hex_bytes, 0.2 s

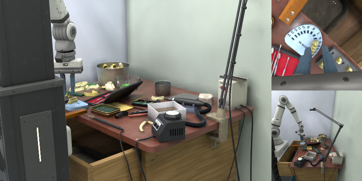R -258 405 1448, 0 100 1, -100 0 1, 19. Base. Camera 469, -1 27 96, 100 2 0

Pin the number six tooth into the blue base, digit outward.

73F8027FF7FE80B4B1CE0800800800
